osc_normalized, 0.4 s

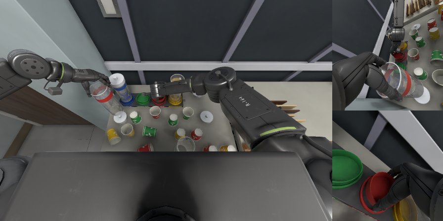R 554 54 19, 0 1 -100, 100 -6 0, 80, tips 13 -7 104, 18 85 105, 4 85 105, -10 81 102, -23 80 90. L 415 287 259, 0 0 -100, -61 79 0, 75, tips 13 8 104, 18 -82 106, 4 -78 106, -11 -76 102, -23 -76 91. Base. Head 0 63. Camera 117 2 647, 45 0 -89, 0 -100 0

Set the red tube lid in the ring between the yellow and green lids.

[-0.012, -0.012, -0.048, -0.020, -0.044, 0.000, -0.60, 0.000, 0.000, 0.000, 0.000, 0.000, 0.000, 0.000, 0.000, 0.000, 0.000, 0.000, 0.000, 0.000, 0.000, 0.000, 0.000, 0.000, 0.000, 0.000, 0.000, 0.000, -0.50, 0.000, 0.000, 0.000, 0.000, 0.000, 0.000, 0.000, 0.000, 0.000, 0.000, 0.000, 0.000, 0.000, 0.000, 0.000, 0.000, 0.000, 0.000, 0.000, 0.000]
